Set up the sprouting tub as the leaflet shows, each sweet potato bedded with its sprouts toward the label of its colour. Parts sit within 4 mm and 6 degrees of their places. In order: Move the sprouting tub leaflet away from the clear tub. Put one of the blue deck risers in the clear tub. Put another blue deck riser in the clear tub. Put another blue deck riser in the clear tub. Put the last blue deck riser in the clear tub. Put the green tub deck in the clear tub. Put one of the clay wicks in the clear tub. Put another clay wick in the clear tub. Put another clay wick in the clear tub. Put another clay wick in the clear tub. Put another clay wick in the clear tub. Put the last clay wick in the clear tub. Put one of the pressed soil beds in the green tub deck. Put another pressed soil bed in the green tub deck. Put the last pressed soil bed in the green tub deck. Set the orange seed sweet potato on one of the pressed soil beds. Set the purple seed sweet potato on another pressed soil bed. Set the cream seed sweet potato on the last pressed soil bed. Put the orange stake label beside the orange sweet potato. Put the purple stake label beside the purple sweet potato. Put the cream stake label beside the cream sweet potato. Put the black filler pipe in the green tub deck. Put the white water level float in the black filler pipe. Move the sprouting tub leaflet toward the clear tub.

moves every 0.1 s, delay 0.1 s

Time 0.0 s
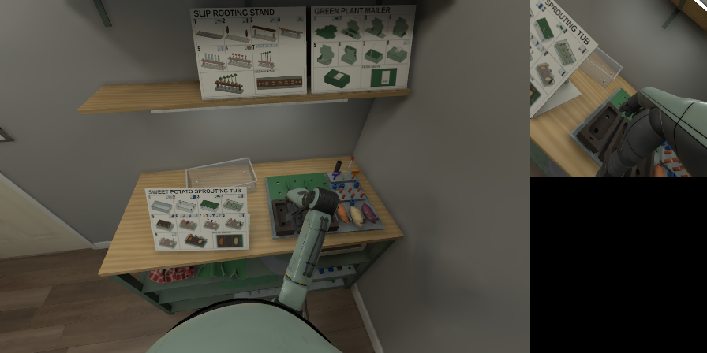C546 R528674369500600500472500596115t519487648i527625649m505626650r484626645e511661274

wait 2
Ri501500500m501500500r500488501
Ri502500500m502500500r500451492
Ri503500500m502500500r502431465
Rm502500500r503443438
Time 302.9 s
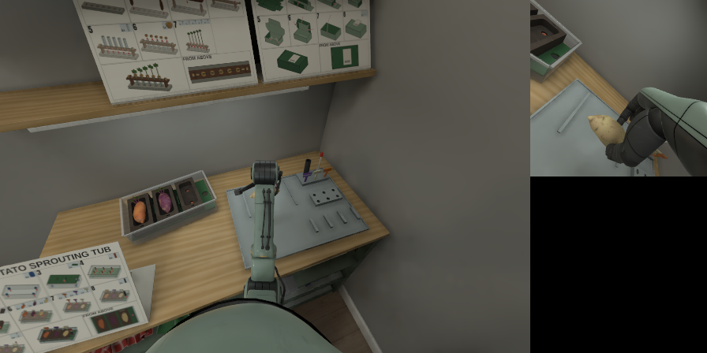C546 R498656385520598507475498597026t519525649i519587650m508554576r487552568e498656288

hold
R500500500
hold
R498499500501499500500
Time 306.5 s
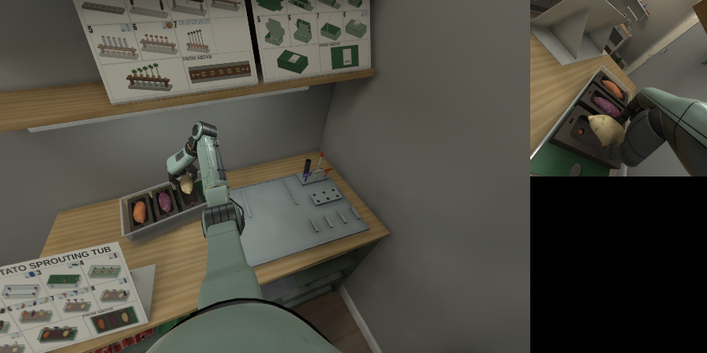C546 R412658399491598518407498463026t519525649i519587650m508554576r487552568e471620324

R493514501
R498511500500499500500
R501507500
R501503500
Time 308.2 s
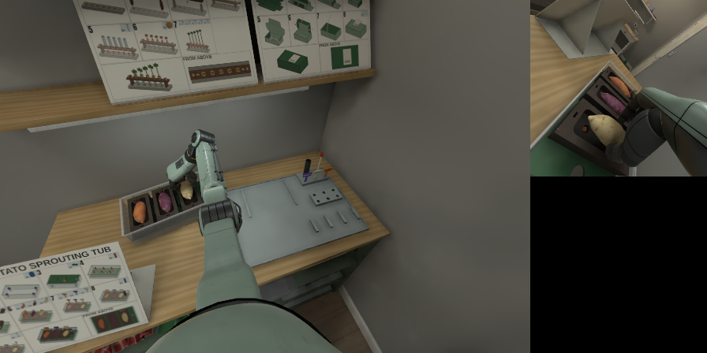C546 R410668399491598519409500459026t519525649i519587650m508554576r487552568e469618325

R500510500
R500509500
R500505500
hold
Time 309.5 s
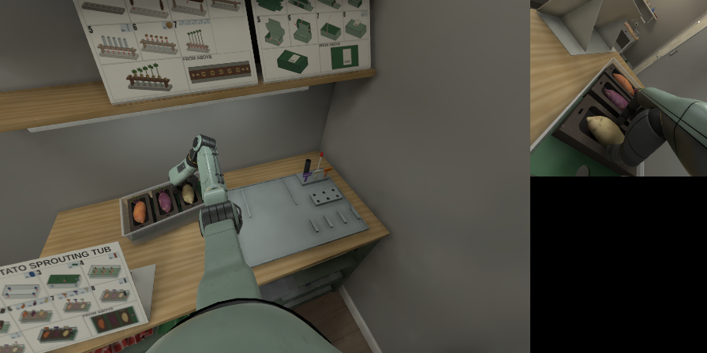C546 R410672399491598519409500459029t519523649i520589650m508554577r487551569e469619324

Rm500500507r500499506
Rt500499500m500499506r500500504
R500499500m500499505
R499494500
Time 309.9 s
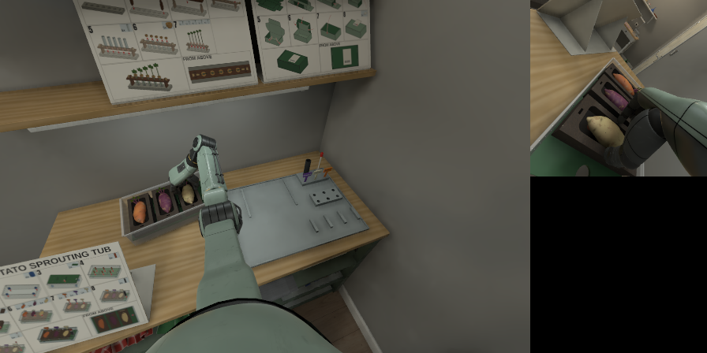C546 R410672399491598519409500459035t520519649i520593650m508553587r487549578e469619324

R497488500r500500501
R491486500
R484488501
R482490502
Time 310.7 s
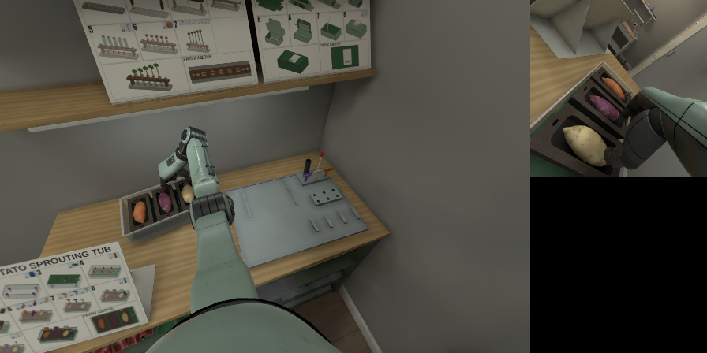C546 R402664400491598519409500459035t520518649i520593650m508552590r487549580e464612327

R497498500
hold
hold
hold
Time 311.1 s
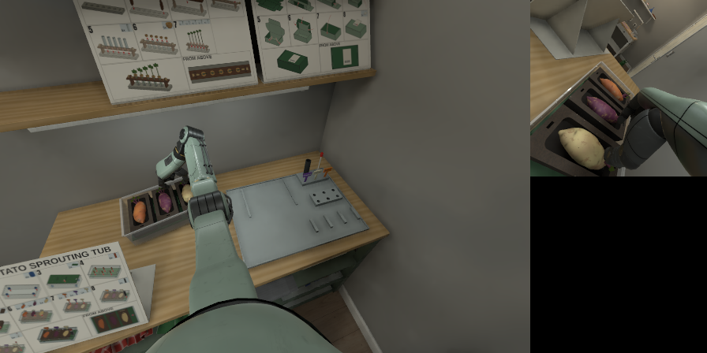C546 R400664400491598519409500459035t520518649i520593650m508552590r487549580e463611327

hold
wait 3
R511499502499503501500t500504500i500497500
R524498505499507501500t500507500i500493500
R536498507499510501500t500510500i500491500
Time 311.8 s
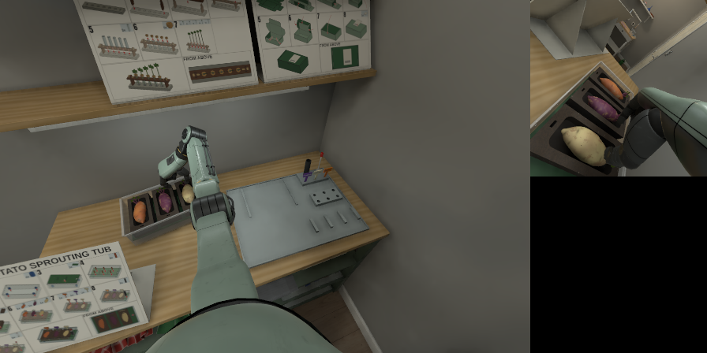C546 R404663401491598519407499462032t520520649i520591650m508552590r487549580e465612327

R544497509499513501500t500511500i501490500
R550497510499515502500t500510500i501489500
R552497511498516502500t500510500i501489500
R553497511498516502500t500501500i500498500
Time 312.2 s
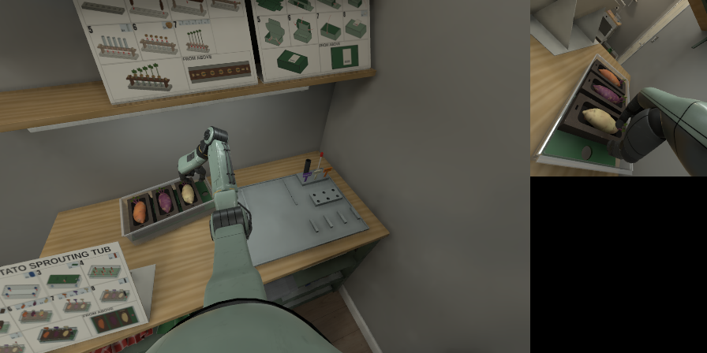C546 R424662405492598519402496482013t520533649i521578650m508552590r487549580e475623323

R553497511499516502500t500509498i501491498m500500498r500500498
R554498510499516501500t499501500i500498500m499500500r500499500
R553497511499516501500t500503500
R552497511499515502500t500504499i500496499m499500500r499500500
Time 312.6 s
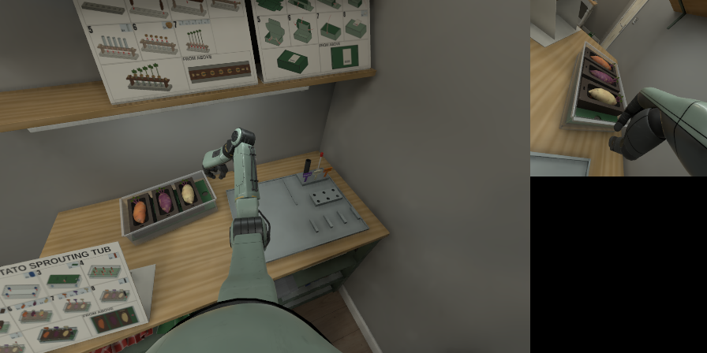C546 R448661410494598519401493507004t519539648i521572650m508552589r487548579e488630321

R553497510499515502500t500500501i500500501m500500501r500501500
R553497510500516502500t500502500i500498500m501500500
R553496511500516502500t501509497i502491497m501500497r500500498
R553497511500516501500t500499500i500502500m500500501r500500501
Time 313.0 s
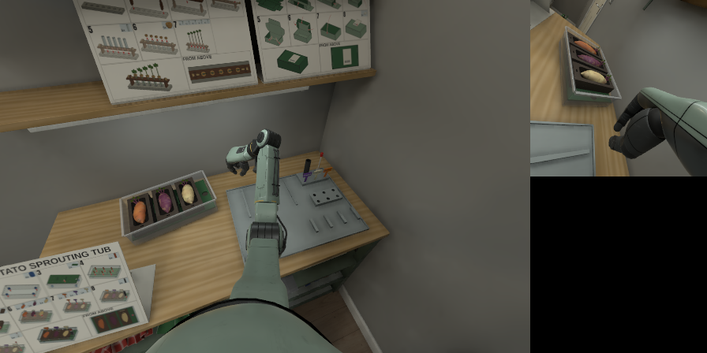C546 R471659415495598519406489531001t520541648i521570650m508552589r487549579e499633318

R552497511500516501500m500500501
R552497510500516502500
R553496510500516502500
R553497510501516502500
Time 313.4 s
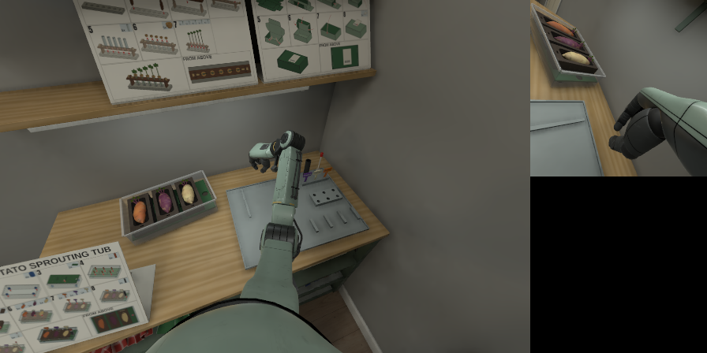C546 R495658420496598520417486553004t519540648i521573650m508552590r487549580e509633317

R553497510501516501500
R553497511501516501500
R552497511501516501500
R552497510502516501500
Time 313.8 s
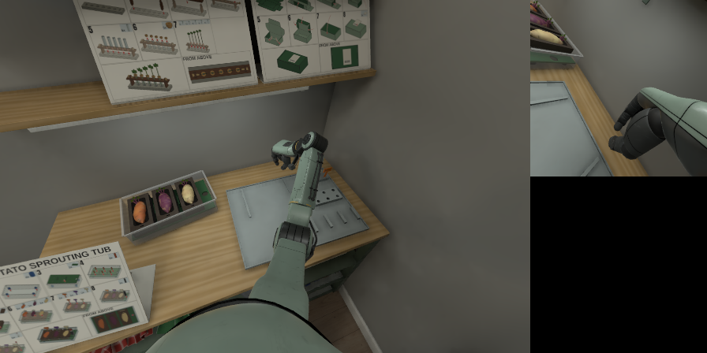C546 R519657425498598521433483572004t519539649i521573650m508552590r487549580e519632316

R553498510502516502500
R553499510502516502500
R552499511502515501500
R552501511502516501500
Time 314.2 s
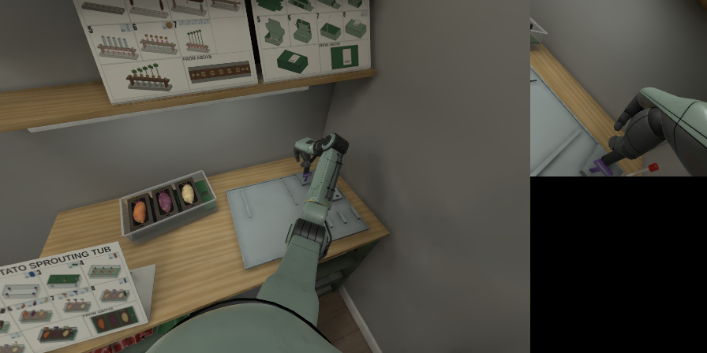C546 R543656430500597523453480586004t519539649i521573650m508552590r487549580e528628316

R552503511502516500500
R550509510502515500500
R546513510502514500500
R536519507502511500500
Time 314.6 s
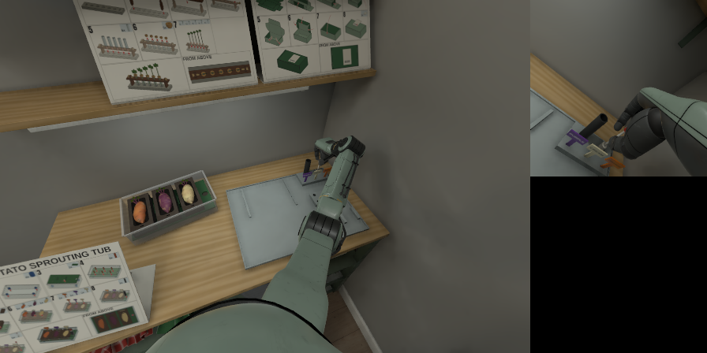C546 R566659435504597524474477594004t519539649i521573650m508552590r487549580e536621318

R523522505502508500500
R511520503
R502514501
R499508501
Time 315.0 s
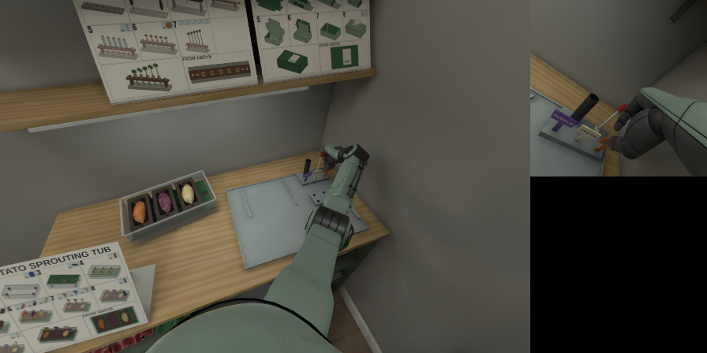C546 R575667437505597525484476596004t519539649i521573650m508552590r487549580e540617319

R498504500
R499501500
hold
hold
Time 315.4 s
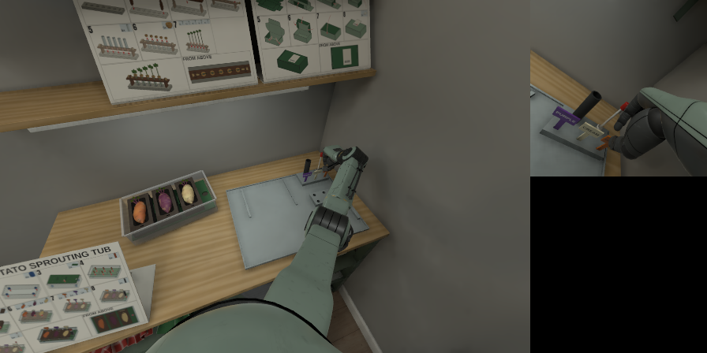C546 R575669437506596526483475596004t519539649i521573650m508552590r487549580e540617319

hold
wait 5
R500506500
R501513500500499501500
R501513500
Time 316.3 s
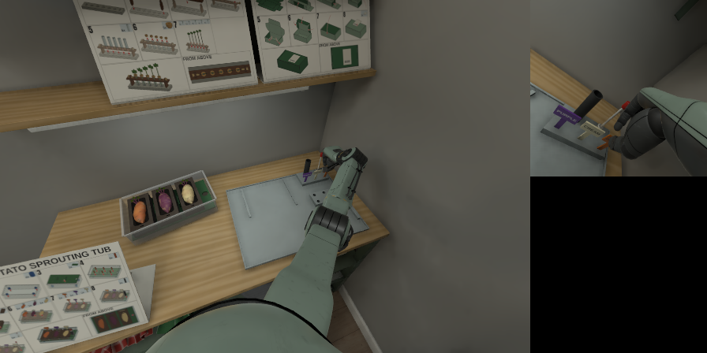C546 R575671437506596526483475595004t519539649i521573650m508552590r487549580e540617319

R500510500
hold
hold
R500500500
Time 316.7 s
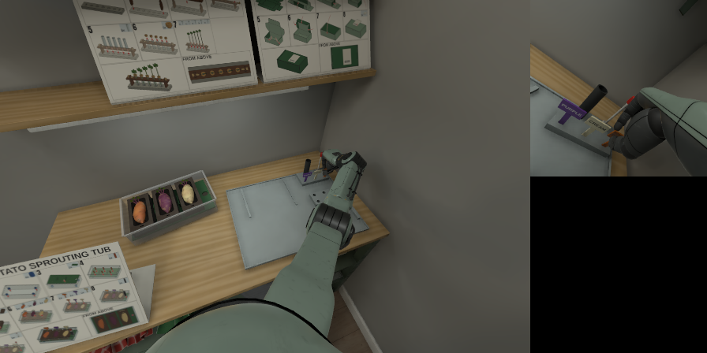C546 R575674437505596526483475595004t519539649i521573650m508552590r487549580e540615319

Rt500502500i500499500
Rt500505500i500496500
Rt500505500i500495500
Rt500505500i500495500
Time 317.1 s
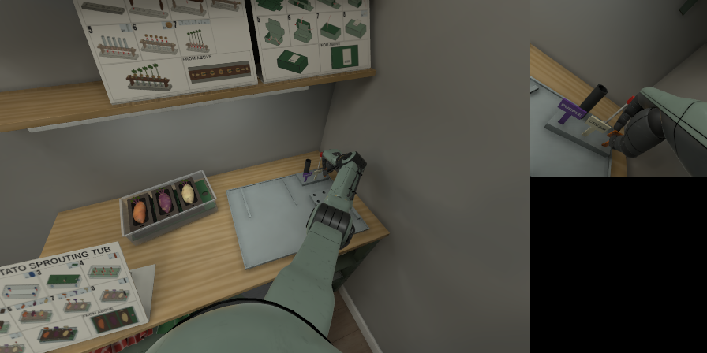C546 R575675437505596526483475595000t519542649i521571650m508552590r487549580e540615319

Rt500504500i501495500
Rt500504500i501495500
R500498500t500504500i501495500
R500489499t500502499i500497499r500500499
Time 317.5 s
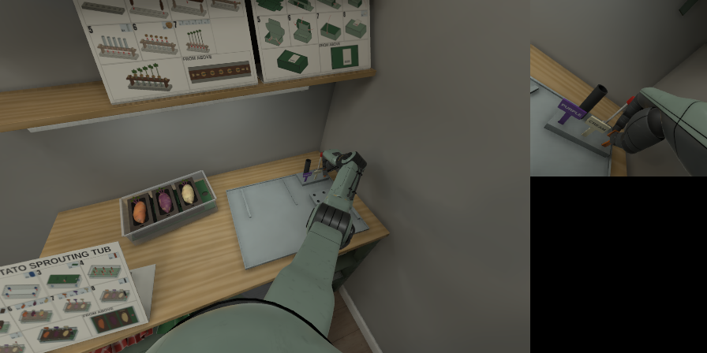C546 R575674437505596526483475595000t520546649i522566651m508552590r487549580e540615319

R500480497499500500500t501506497i501494497m500500498r500500497
R498475492t501510496i501491496m500499496r500500496
R496474488499500499500t502513496i501494497r500500496
R492476485498500498500t502512496i501495497m500500496r500500497
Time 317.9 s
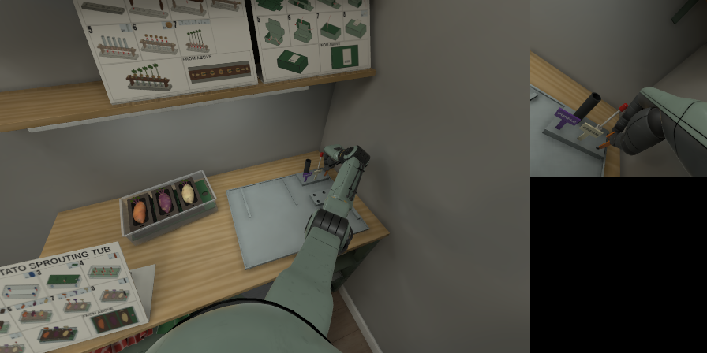C546 R574666434505597525483476596000t519545649i523561650m508552587r487549577e540619317

R484479483i501496497m500500496r500500497
R477483481498500499500m500500496r500500497
R468486481497500499500
R459488482497499499500i501491497m500500496r500501497
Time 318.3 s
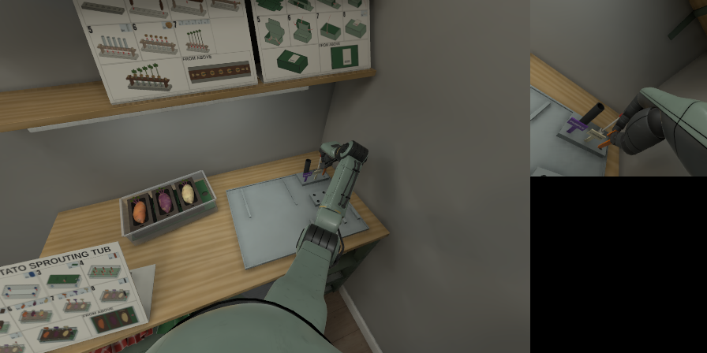C546 R567657426508597523483478596000t520548648i522565650m508552582r487549573e535629312

R452490483
R450492485498499500500t502507498m500500497r500501497
R448494488498498500500m500501498r500501497
R448495489
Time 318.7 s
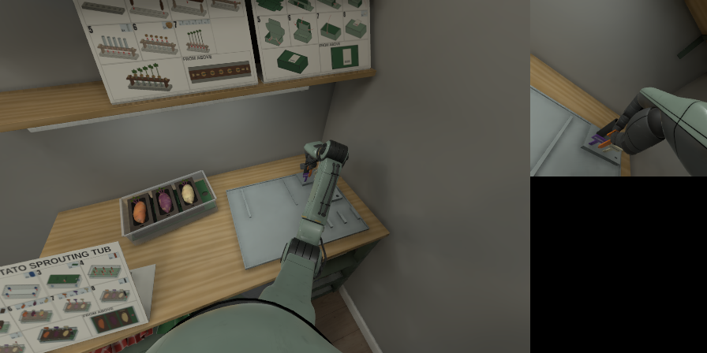C546 R546652419509597521481481596000t519548648i522564650m508552578r487550569e524639307

R448495490499498501500
R447495491t502509498m500501498r500501499
R446496491499498500500
R447497491
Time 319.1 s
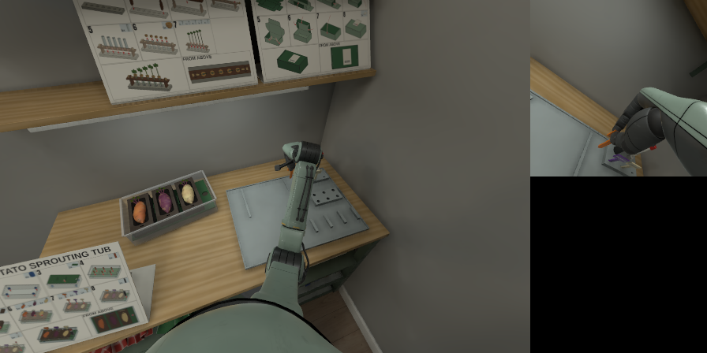C546 R523650414508597521479481596000t519548648i522564650m508553576r487551567e513645304

R448496492499498500500
R448497492
R448496492500499501500
R448496492500498501500
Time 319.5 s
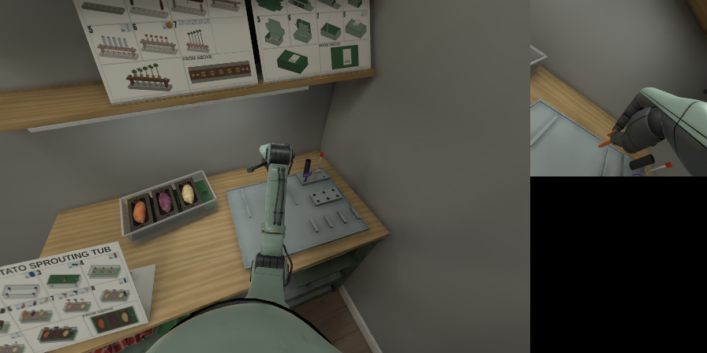C546 R500648410508597521477482596000t520548648i522565650m508554575r487552567e503648302

R447497492
R447497492
R448496492500498500500
R448497492
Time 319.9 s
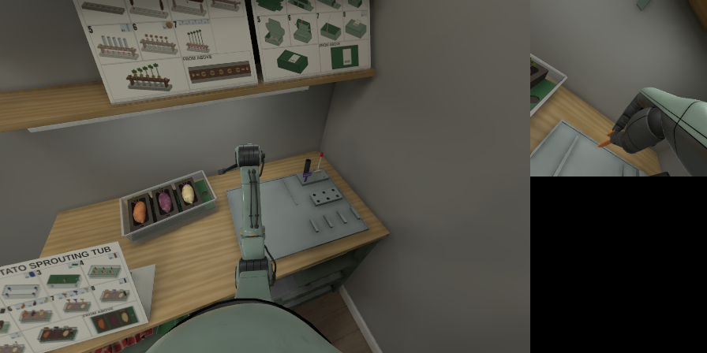C546 R476647406508598521475482595000t520548648i522565650m508554575r487552567e492649300

R448497493500498501500
R448497493
R449497492500498500500
R448497492
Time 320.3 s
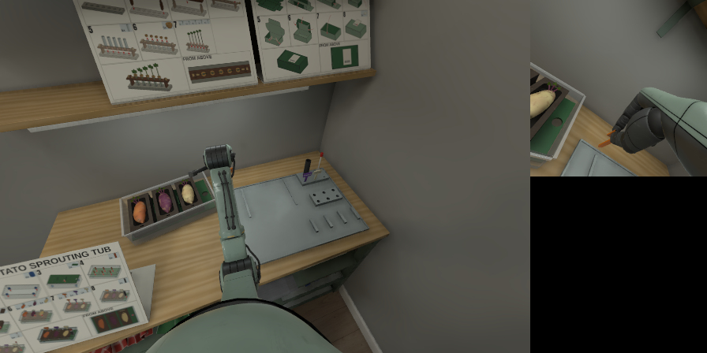C546 R453646403507598521473481594000t520548648i522565650m508554575r487552567e482649299

R448497492500499501500
R448497492500498501500
R448497492
R448497492500499500500
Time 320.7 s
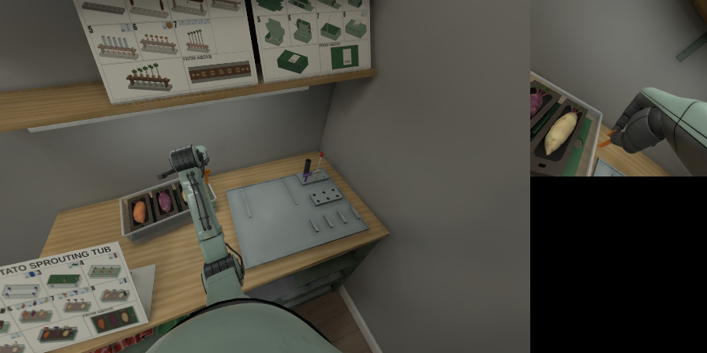C546 R430644399506598521471481594000t520548648i522565650m508554575r487552567e471646299

R448497493500498500500
R448497493
R448497493500498501500
R448498492
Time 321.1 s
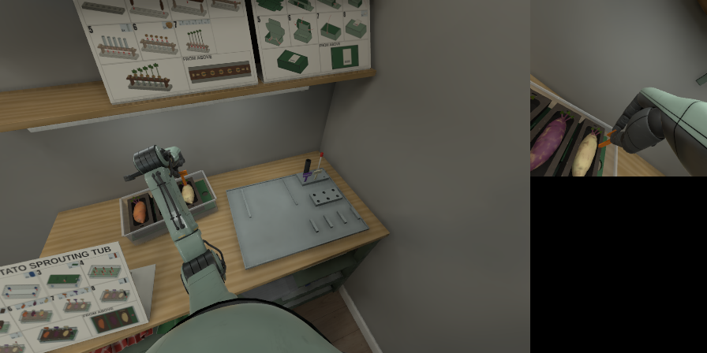C546 R406643396506598521469482593000t520548648i522565650m508554575r487552567e459641299

R448499492
R448499493500498500500
R448501493
R448502493500498501500
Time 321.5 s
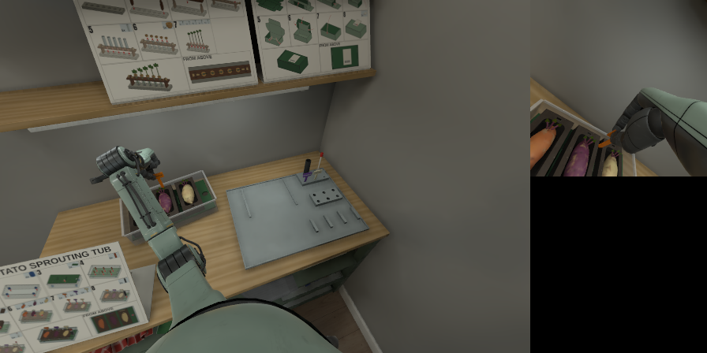C546 R383643392506598520467483593000t520548648i522565650m508554575r487552567e446634299

R449505494499498501500
R450508496498499500500
R458512498498499500500
R468515500498499500500
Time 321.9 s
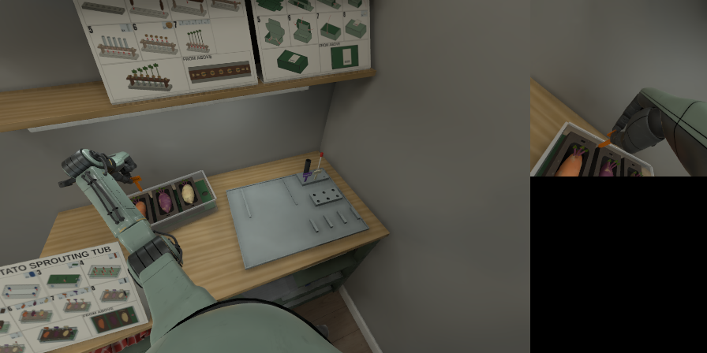C546 R360646390506598518465486593000t520548648i522565650m508554575r487552567e434623299

R481515501498499500500
R494512501
R501509501
R502506501
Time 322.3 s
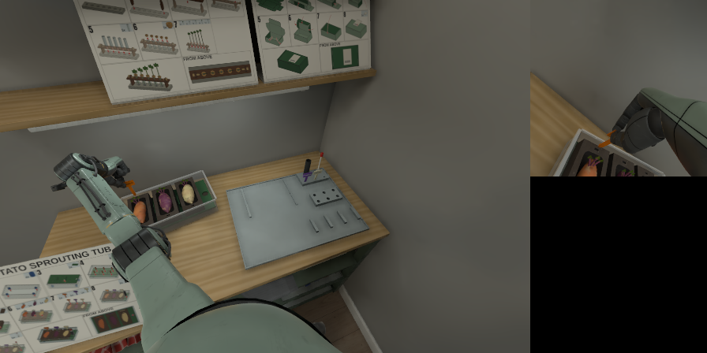C546 R353652389507599515464488593000t520548648i522565650m508554575r487552567e429615300

hold
hold
hold
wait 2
R500500500
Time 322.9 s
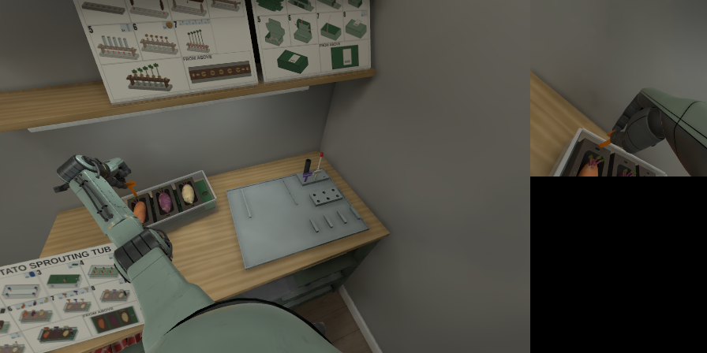C546 R354653390506599515464488593000t520548648i522565650m508554575r487552567e429616299

hold
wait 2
R500501499500500499500
R499502499500501497500
R499504500500501497500
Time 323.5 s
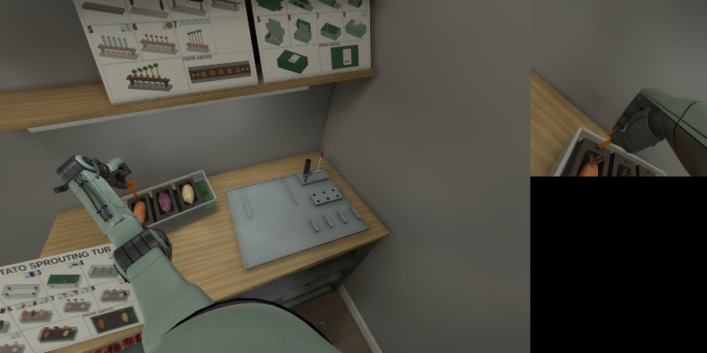C546 R354653389507599515464488593000t520548648i522565650m508554575r487552567e429616299

R499506500501500498500
R500508499
R500507499
R501504500
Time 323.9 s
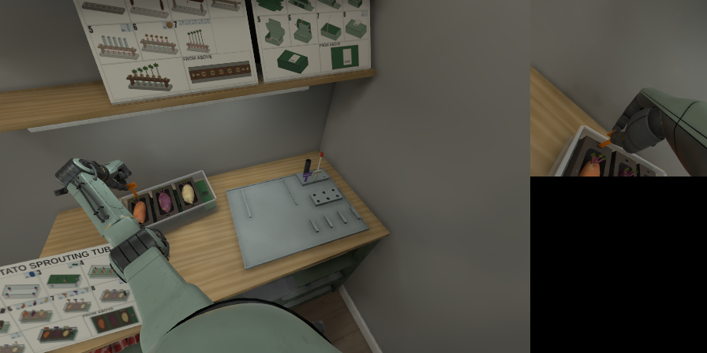C546 R353656389510598516464488593000t520548648i522565650m508554575r487552567e428615299

hold
R500500500
hold
R500501500
R500506501499500499500
R499511501498500498500
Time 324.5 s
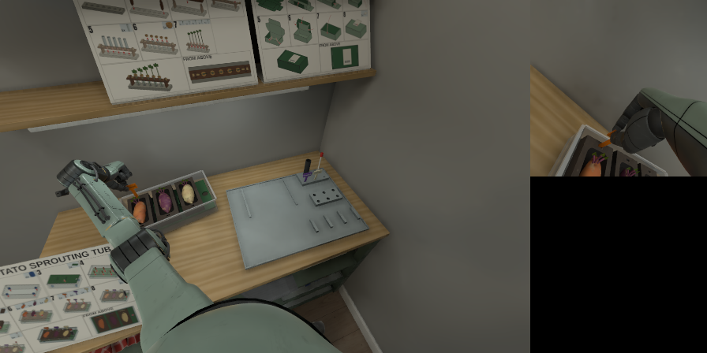C546 R353657390510598516464488593000t520548648i522565650m508554575r487552567e428615299

R499511501498499499500
R499509501t502506498i501493497
R500505501499500500500t500502499i500498499
Rt500499500i500501500
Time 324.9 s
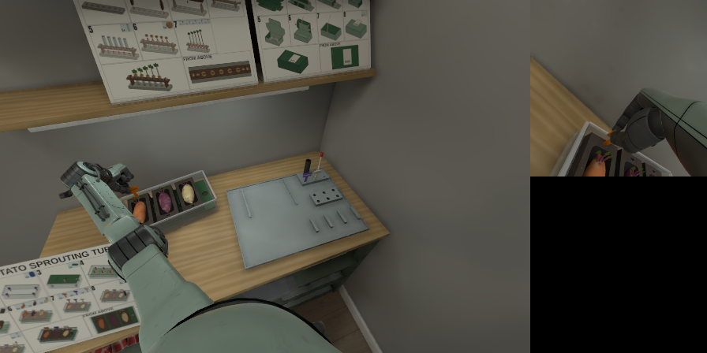C546 R353662390512598514463491593000t520548648i522565650m508554575r487552567e428613300

hold
Rt500499500i500501500
Rt500499500i500501500
Rt500497500i499503500
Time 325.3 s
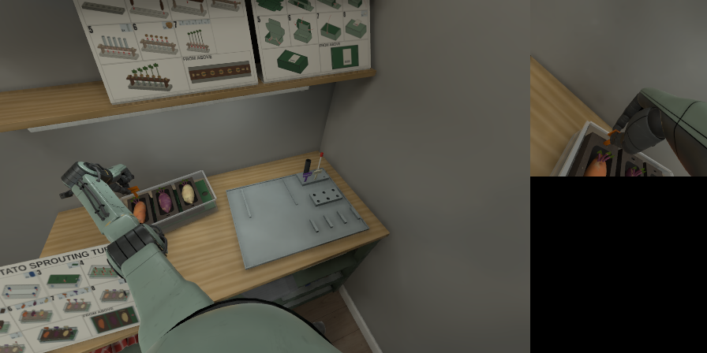C546 R353662390512598513464492593000t519546649i522566650m508554575r487552567e427612300

Rt500494500i499506500m500499503r500499504
Rt500495500m500499505r500499506
Rm500499509r500499506
R500498500i500501500m500501506r500499506
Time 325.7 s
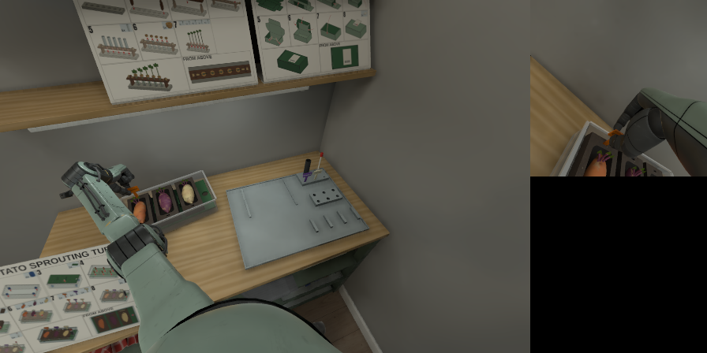C546 R353662390512598513464492593002t519541648i521571650m508553578r487551571e427612300

R500489500m500500503r500499506
R502480500m500500503r500498505
R513475502501501500500r500499503
R525475504m499500503
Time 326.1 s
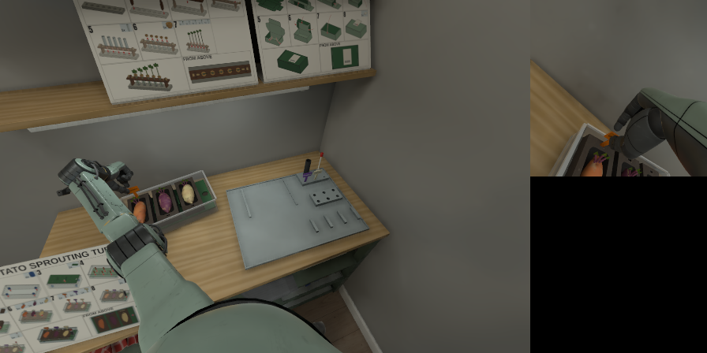C546 R353657390511598513463492593003t519540648i521572650m508553585r487549578e427612300

R536480506502501500500m499500503
R546487508502501500500
R551494508501501500500m500500502
R553496509501502500500
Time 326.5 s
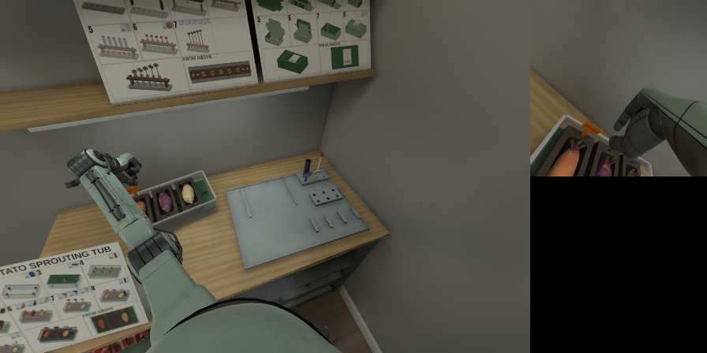C546 R368649393511598516465488593003t519540648i521572650m508552589r487548580e436623300

R554498510501502499500
R553500510501502499500
R554501511501502499500
R554501511501502499500
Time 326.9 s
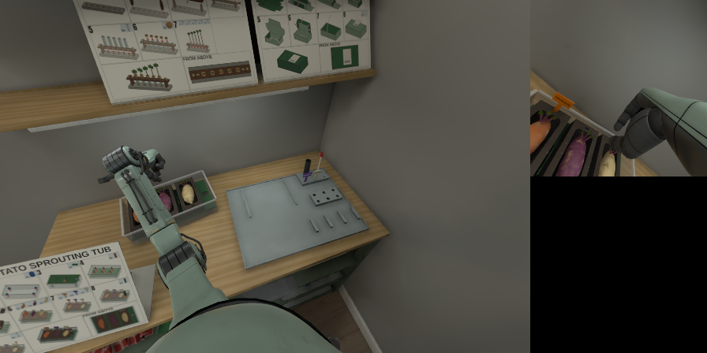C546 R391647397511598519467486593003t519540648i521572650m508552590r487548580e448634300

R554501511501502499500
R553502510501502499500
R553502510
R552502510501501500500
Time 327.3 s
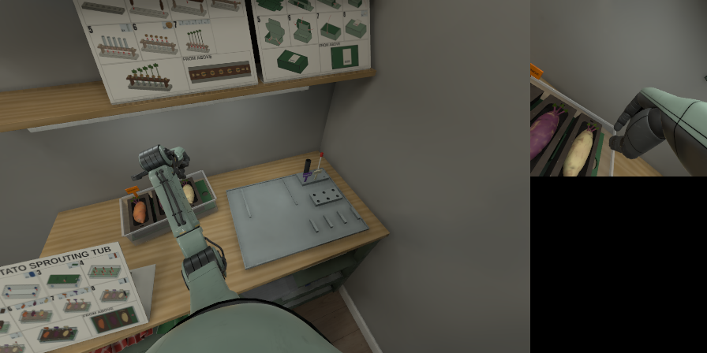C546 R415648402512597520469484594003t519540648i521572650m508552590r487548580e460641301

R553502510501502500500
R553502510501502499500
R553502510501502499500
R552502510501502500500
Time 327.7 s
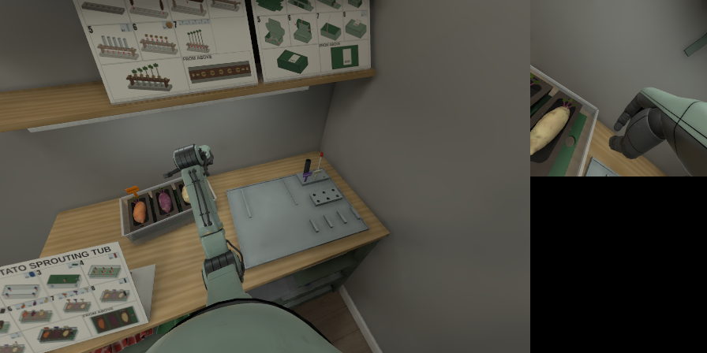C546 R439649406513597522471483594003t519540648i521572650m508552590r487548580e472645301

R552502510501502500500
R553503510501502499500
R553502510502502499500
R552502510
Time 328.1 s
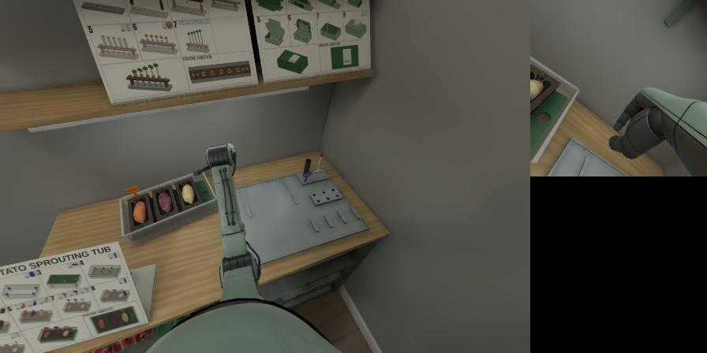C546 R462650411514596523474481595003t519540648i521572650m508552590r487548580e483648301

R552502510501502500500
R552502510501502500500
R553503509501502499500
R553503510502502499500
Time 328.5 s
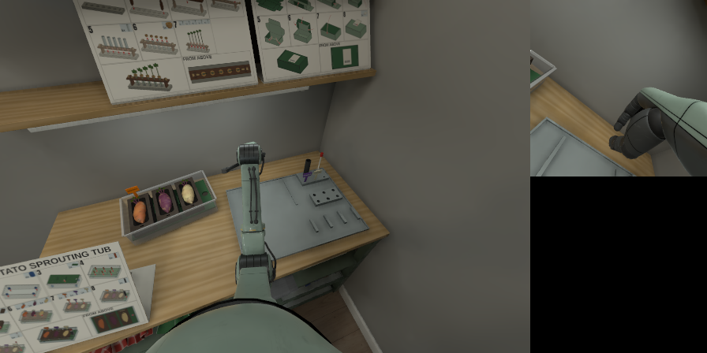C546 R486651416514596524476480595003t519540648i521572650m508552590r487548580e493648302

R552503510
R552504510501501500500
R552505510502502500500
R552505509502502500500
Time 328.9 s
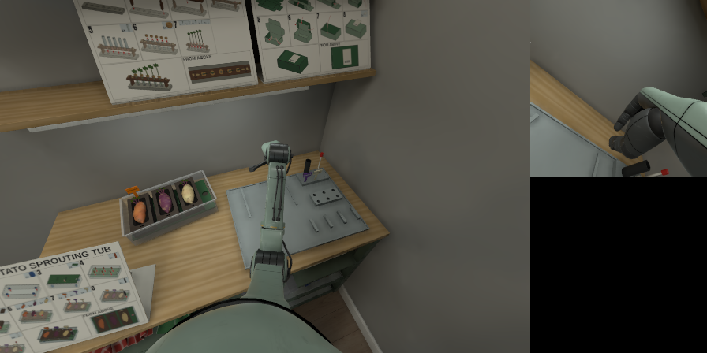C546 R509652421515596526478478595003t519540648i521572650m508552590r487548580e504646304

R552506509501502500500
R551508510501502499500
R550513509502502499500
R547517509
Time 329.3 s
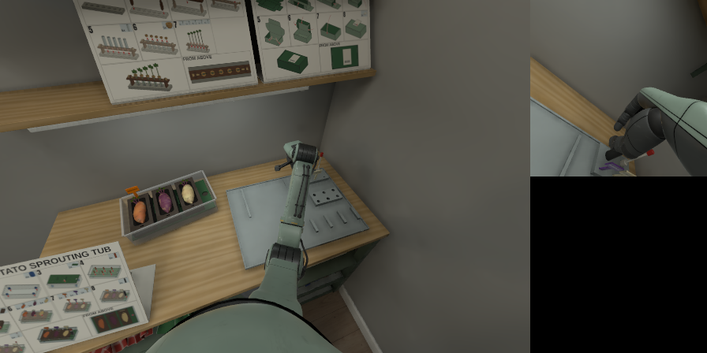C546 R533655425516595527480477595003t519540648i521572650m508552590r487548580e514643306

R538521507502501500500
R527522505
R514520502501501499500
R504514501
